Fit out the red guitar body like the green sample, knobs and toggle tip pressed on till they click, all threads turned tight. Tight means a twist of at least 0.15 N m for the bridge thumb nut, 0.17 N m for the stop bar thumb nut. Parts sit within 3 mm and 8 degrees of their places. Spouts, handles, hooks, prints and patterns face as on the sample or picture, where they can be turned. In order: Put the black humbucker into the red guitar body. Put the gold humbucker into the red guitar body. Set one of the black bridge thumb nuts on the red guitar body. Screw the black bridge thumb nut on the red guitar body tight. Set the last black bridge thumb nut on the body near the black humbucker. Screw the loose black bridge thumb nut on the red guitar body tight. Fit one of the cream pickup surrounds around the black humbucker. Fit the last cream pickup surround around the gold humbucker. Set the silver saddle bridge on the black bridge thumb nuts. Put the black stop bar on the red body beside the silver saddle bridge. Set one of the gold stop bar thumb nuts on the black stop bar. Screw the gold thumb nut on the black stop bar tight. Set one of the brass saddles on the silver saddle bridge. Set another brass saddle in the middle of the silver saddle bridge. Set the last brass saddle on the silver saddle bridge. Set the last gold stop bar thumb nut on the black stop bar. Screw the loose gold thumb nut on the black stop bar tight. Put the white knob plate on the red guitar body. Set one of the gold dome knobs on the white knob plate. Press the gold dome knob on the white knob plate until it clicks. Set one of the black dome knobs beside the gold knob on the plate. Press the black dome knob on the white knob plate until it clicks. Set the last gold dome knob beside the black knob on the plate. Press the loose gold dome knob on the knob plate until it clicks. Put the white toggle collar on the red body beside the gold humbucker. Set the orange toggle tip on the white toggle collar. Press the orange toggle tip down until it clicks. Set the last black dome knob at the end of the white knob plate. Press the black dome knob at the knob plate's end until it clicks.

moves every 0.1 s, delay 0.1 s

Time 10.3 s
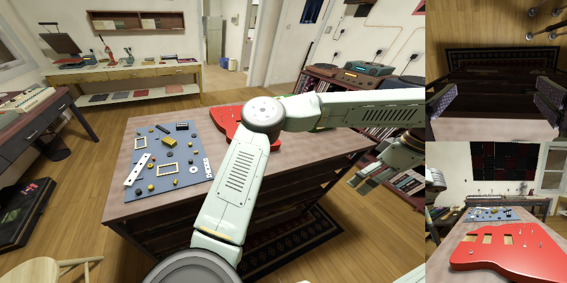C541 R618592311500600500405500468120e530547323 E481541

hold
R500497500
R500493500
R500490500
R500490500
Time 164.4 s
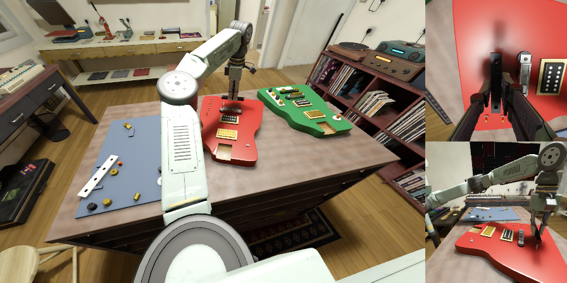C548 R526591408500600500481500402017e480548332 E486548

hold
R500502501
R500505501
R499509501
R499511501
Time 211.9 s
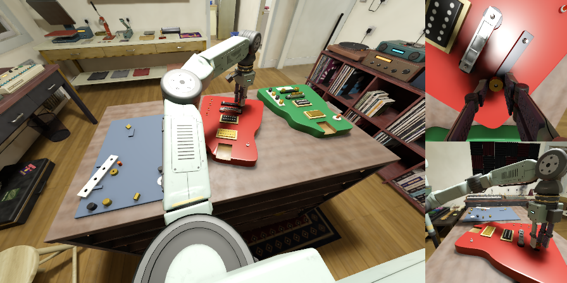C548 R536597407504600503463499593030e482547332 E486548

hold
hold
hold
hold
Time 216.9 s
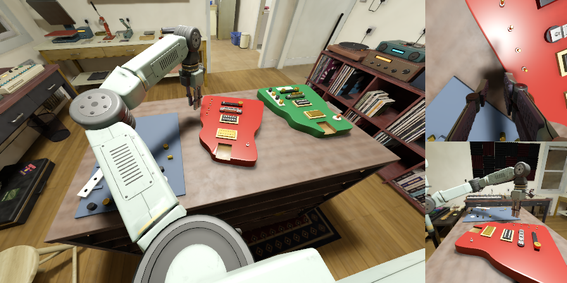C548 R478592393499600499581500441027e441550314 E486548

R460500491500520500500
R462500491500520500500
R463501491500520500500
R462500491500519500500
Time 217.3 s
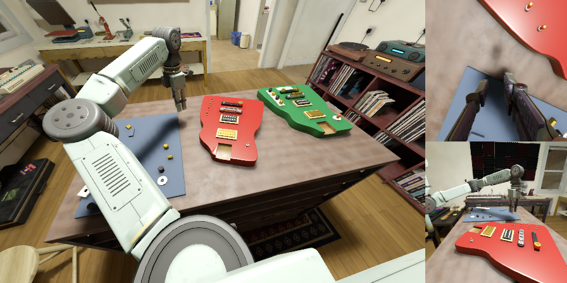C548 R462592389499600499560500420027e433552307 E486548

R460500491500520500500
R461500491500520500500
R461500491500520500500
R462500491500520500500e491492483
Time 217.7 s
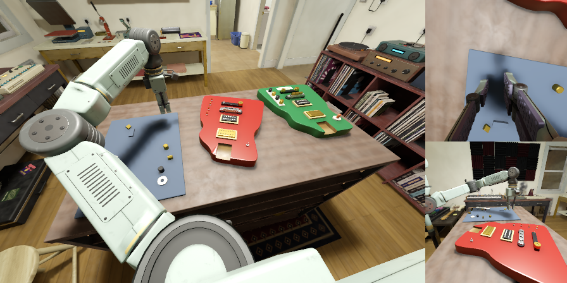C548 R446592385499600500535500406027e427553300 E486548

R462500491500520500500
R461500491500520500500
R462501491500519500500
R461500491500520500500
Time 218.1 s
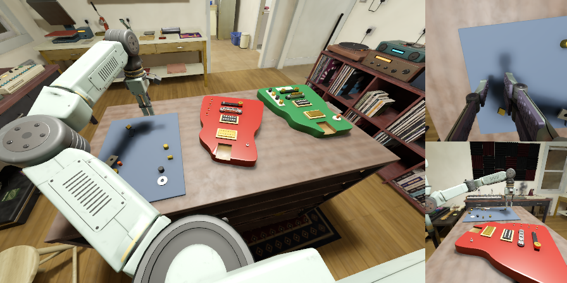C548 R430592382500600500507500400027e423552294 E486548

R462501491500520500500
R461506491500520500500
R463512491500519501500
R466517492500518500500
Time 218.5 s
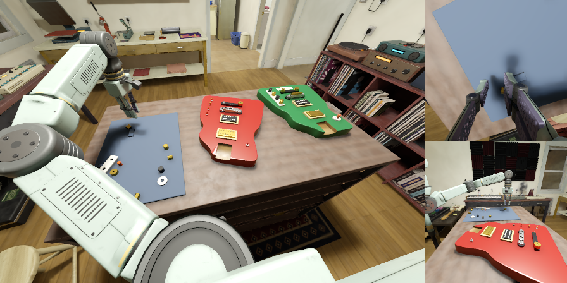C548 R413593378500600500479500402027e420554291 E486548

R475515494500513500500
R485512496500508500500
R495506499
hold
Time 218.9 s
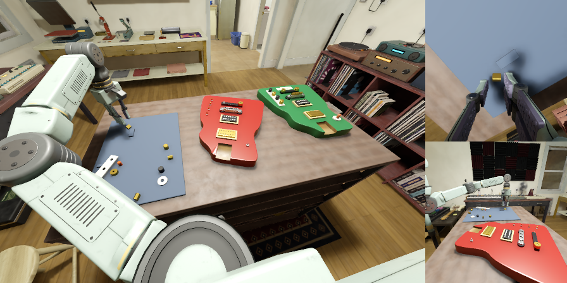C548 R403599375501600500460500408027e418558288 E486548

hold
hold
R500501500
R500503501
R500508501
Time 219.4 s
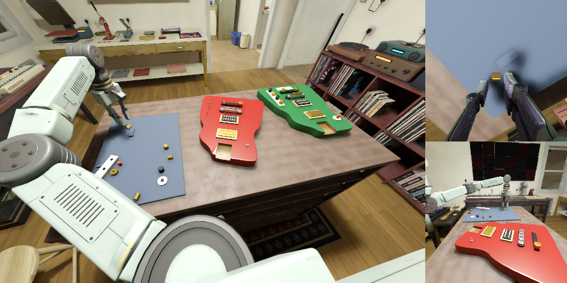C548 R402600375500600500460500408027e418558288 E486548

R500513501
R500516500
R500515500
R500510499
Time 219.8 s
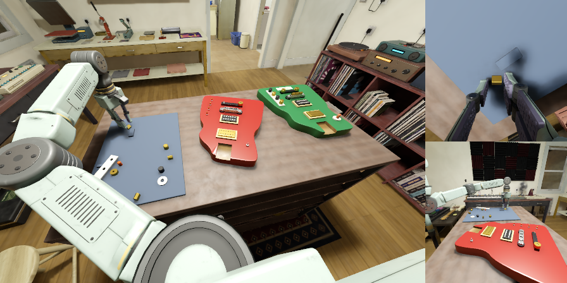C548 R402605376500600500460500408027e417560288 E486548

R500505499
R500502500
hold
R500500500500499500482
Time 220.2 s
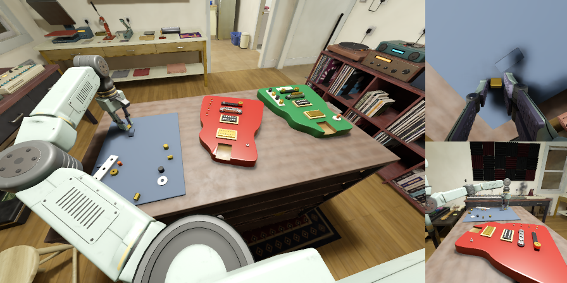C548 R402607375500600500460500408027e417562288 E486548

R500500500
hold
hold
hold
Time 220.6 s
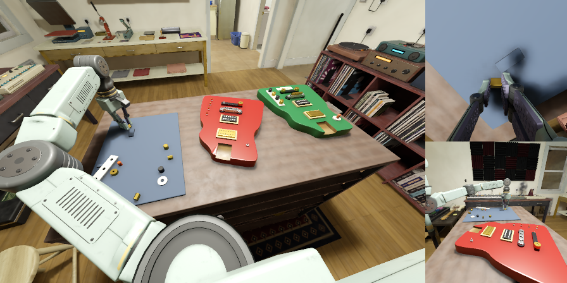C548 R402607375500600500461500408018e417562288 E486548

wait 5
R500501500
hold
hold
R500499500
R500496500
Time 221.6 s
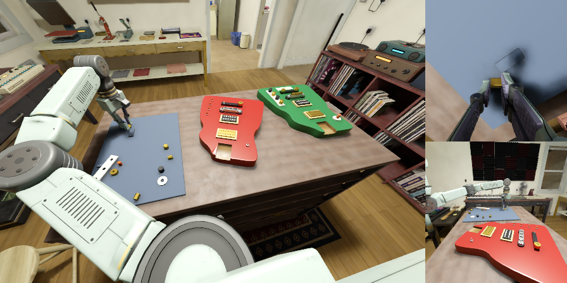C548 R402607375500600500461500408018e417562288 E486548

R501491499
R502487498500499500500
R506490496499494498500
R512495493499490496500
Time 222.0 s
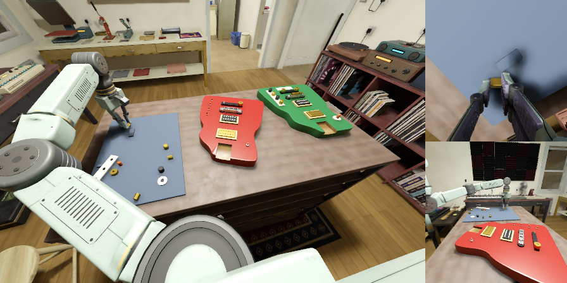C548 R403604375500600500461500408018e417560287 E486548

R517499490498486494500
R520500488498483493500
R521500487498482493500
R521500487499482493500
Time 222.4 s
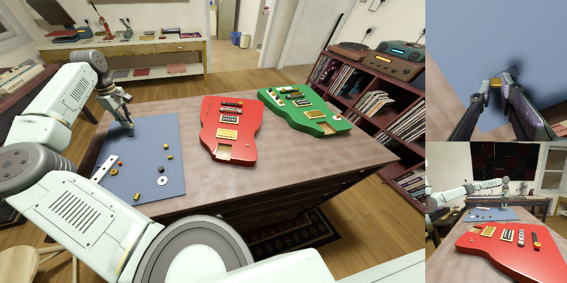C548 R409603371508600499479500402018e416560284 E486548

R521500487500483492500
R520500488500483492500
R520500488500483492500
R520500488500482492500
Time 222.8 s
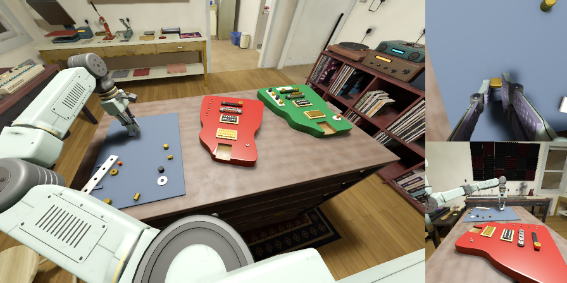C548 R418603366518598501505501400018e412563277 E486548

R521500488501482492500
R519500489502484493500
R515503491502488495500
R510506494501492496500
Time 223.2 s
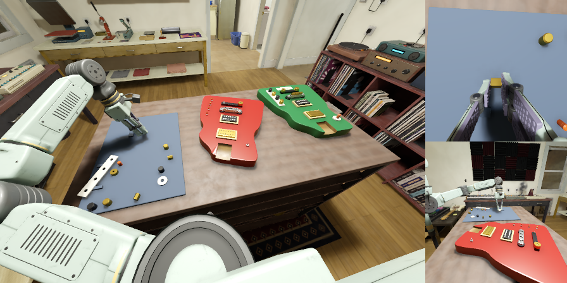C548 R426603361526596509529500404018e409565268 E486548

R505510497500496498500
R501512500500498499500
R499509500
R499504500
